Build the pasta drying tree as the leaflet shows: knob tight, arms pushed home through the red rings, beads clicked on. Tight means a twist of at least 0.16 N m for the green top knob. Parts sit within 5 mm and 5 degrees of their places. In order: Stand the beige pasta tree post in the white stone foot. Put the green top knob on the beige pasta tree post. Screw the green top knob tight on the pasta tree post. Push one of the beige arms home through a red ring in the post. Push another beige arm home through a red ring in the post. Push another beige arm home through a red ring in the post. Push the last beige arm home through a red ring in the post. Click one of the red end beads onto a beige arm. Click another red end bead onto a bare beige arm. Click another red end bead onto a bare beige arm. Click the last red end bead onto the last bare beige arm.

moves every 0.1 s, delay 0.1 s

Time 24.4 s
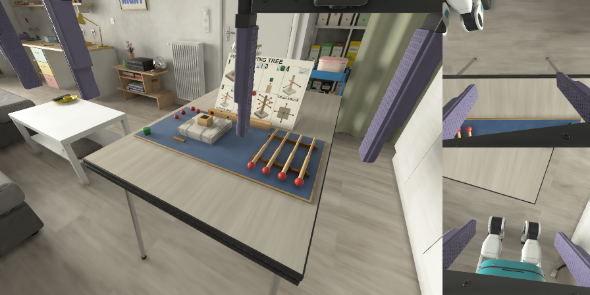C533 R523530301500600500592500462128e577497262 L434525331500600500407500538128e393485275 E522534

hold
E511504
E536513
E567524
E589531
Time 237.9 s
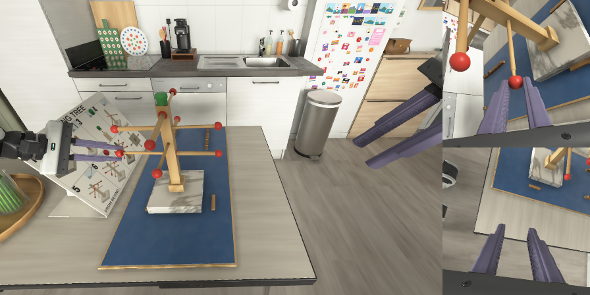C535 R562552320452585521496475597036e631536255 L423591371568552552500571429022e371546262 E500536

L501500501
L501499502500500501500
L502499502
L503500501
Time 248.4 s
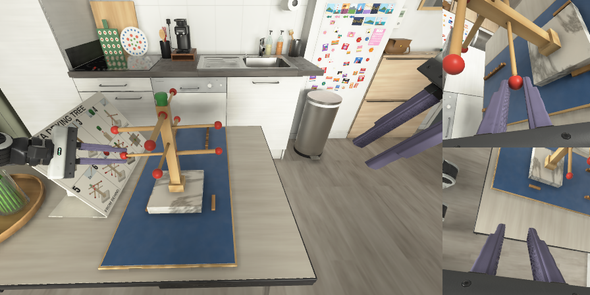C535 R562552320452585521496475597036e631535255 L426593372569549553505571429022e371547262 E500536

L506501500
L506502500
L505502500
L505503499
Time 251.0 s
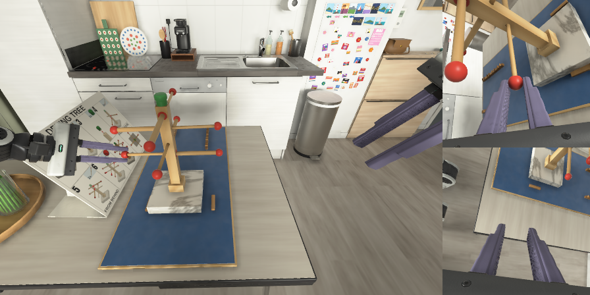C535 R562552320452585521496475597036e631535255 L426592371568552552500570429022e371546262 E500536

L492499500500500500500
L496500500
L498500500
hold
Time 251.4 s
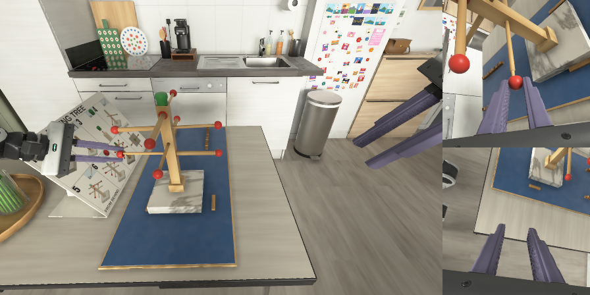C535 R562552320452585521496475597036e631535255 L424591371568552552500570429022e371546262 E500536

hold
hold
hold
R499501501500500499464
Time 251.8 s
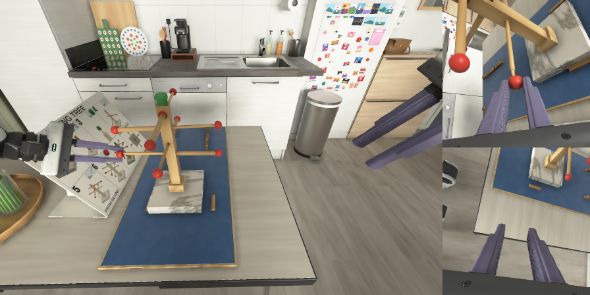C535 R562552320452585521496475597036e631535255 L423591371568552552500570429022e371546262 E500536

R495504505502498497500
R489508511505495494500
R480515520510490489500
R473522528514486484500
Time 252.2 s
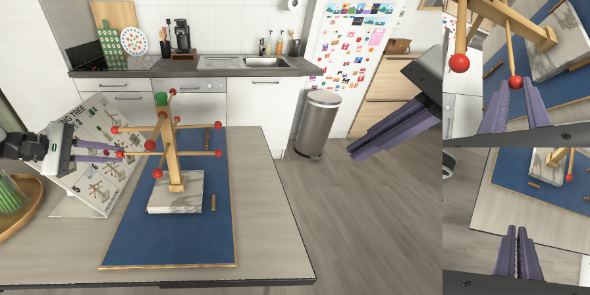C535 R559555324457587523489470595000e629535258 L423591371568552552500570429022e371546262 E500536

R469525530515483481500
R468525530515482481500
R469526530515481481500
R470526529515480481500
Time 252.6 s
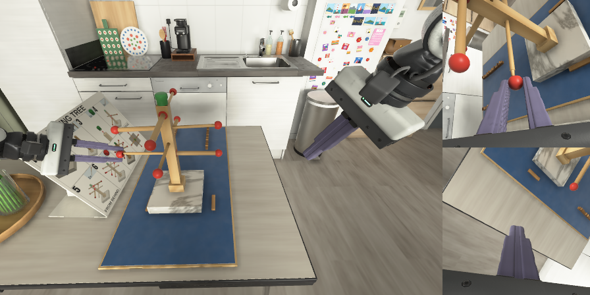C535 R545566337475591534455458579000e619536274 L423591371568552552500570429022e371546262 E500536

R470526528515480481500
R471525528515480481500e473502523
R471525529515480481500e472500521
R471524530515480481500e473503519
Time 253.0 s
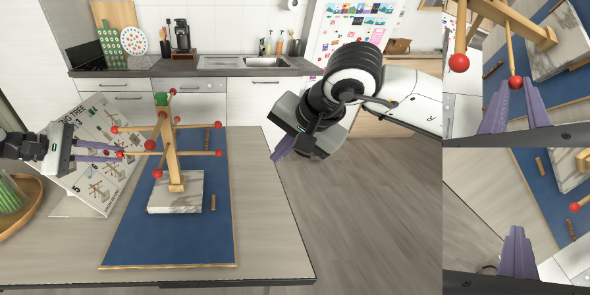C535 R532577350489587548422463550000e607537286 L423591371568552552500570429022e371545262 E500536

R472523532515480481500
R472523534516480482500
R472522536516481482500
R473520536516483482500
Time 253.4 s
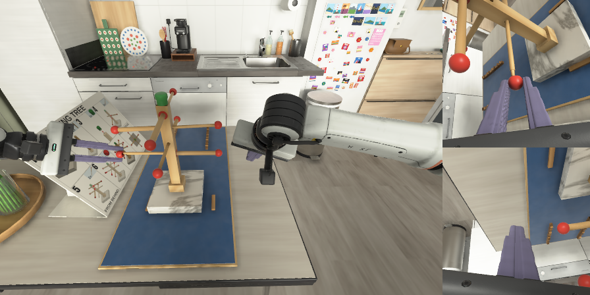C535 R519588364496576564403481516000e594539294 L423591371568552552500570429022e371546262 E500536

R476515530513486486500
R479510521509490490500
R483505511505495495500
R486502504
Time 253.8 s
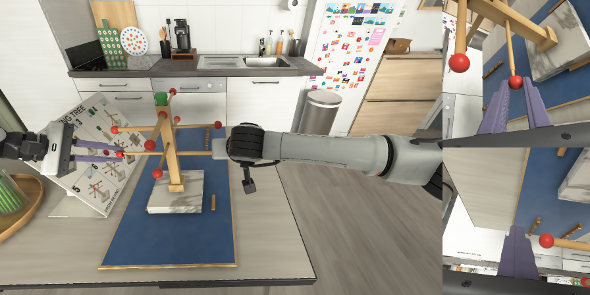C535 R508594375497565576400500496000e581542299 L423591371568552552500570429022e371546262 E500536

R491500501501500500500
R494500500
hold
hold
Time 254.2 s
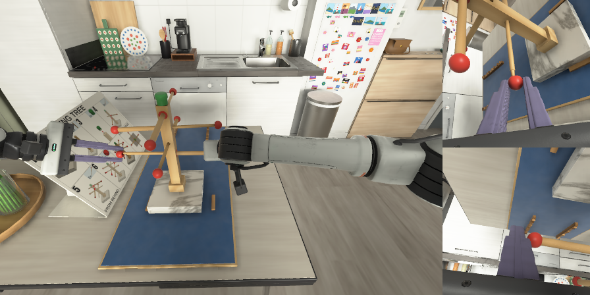C535 R504594376497564576400501496000e577543300 L423591371568552552500570429022e371546262 E500536

hold
R499500500 L500499501
R498500500 L499498501500499500500
R497500500 L499498501500498500500
R497500499 L500499501
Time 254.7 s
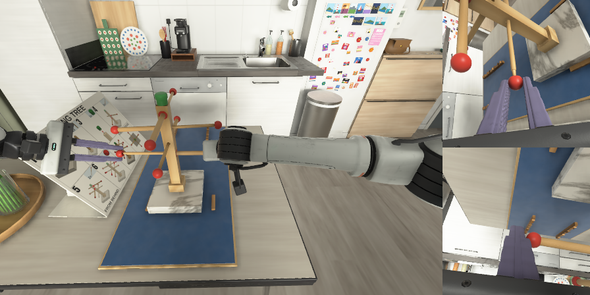C535 R504594376497564576400501496000e577543300 L423591371567552552501570429022e371546262 E500536

R498500499 L502499500
R499500500 L504500500
L503501500
L503501500
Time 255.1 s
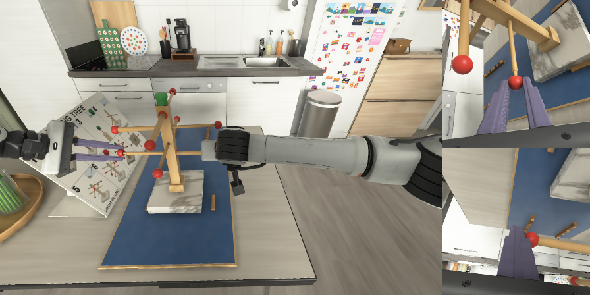C535 R503594376497564576400501496000e576543300 L424591371567552553501570429022e371545262 E500536

L503501500
L503500500
L503500500
L503500500
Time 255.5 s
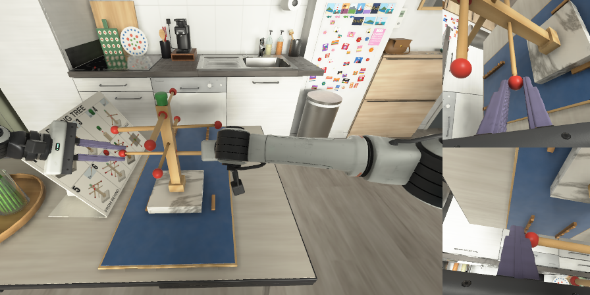C535 R503594376497564576400501496000e576543300 L425591371567552553501570429022e371545262 E500536

hold
L502500500
L503500500
L503500500
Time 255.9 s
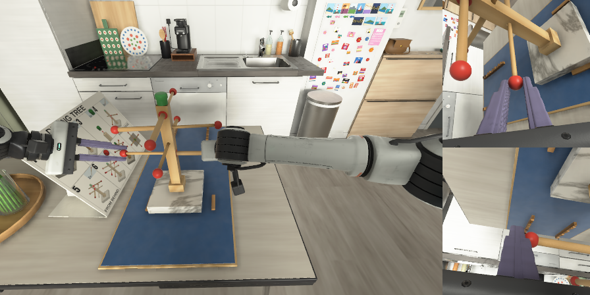C535 R503594376497564576400501496000e576543300 L426591372567552553501570429022e371545262 E500536

L503500500
L503500500
L503500500
L504500500
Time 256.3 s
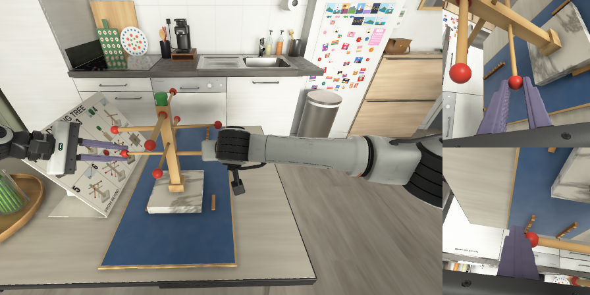C535 R503594376498564576400501496000e576543300 L427591372567552553501570429022e371545262 E500536

hold
L504500500
L505500500
L505500500
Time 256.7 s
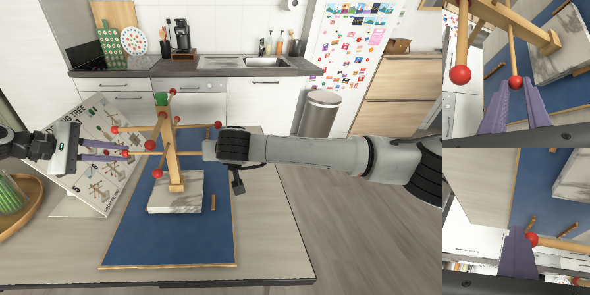C535 R504594376498564576400501497000e576543300 L427591372566553553501570429022e371545262 E500536

L506500500
L506500500
L506500500
L507500500
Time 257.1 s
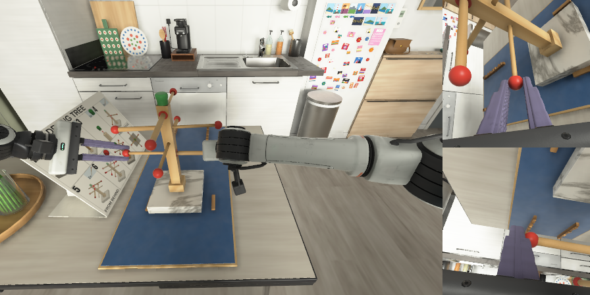C535 R504594376498564576400501497000e576543300 L428591372566553554501571429022e371545262 E500536

hold
hold
hold
R493500499
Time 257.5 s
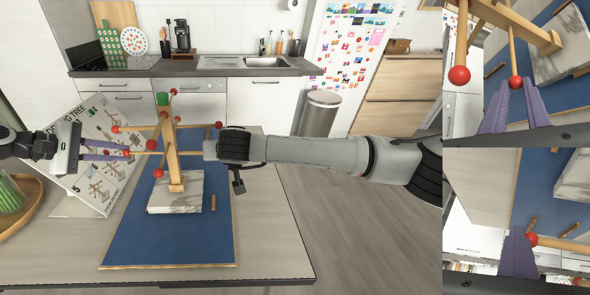C535 R504594376499564576400501497000e576543300 L428591372566553554501571429022e371545262 E500536

L507501499
R491499498
L507501500500501499500
R490500498
